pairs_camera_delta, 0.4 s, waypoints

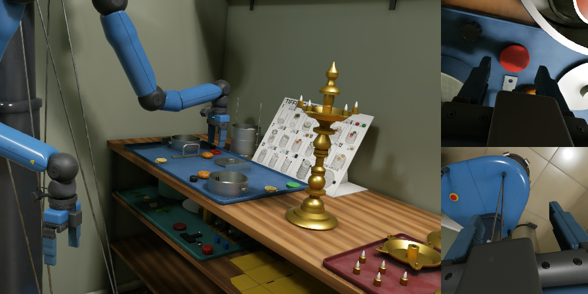R -407 267 1120, -9 97 24, -24 21 -95, 94. L -18 -19 1817, -9 97 23, 59 24 -77, 64. Base. Camera 1308, 8 -97 -24

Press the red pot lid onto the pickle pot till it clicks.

R: position x=+0 y=+0 z=+0 rotation rx=+0.2 ry=+0.1 rz=-0.1 | L: position x=-1 y=+33 z=+10 rotation rx=+0.1 ry=+0.1 rz=-0.1 | base forward=+0 left=+0 turn_left=+0.0
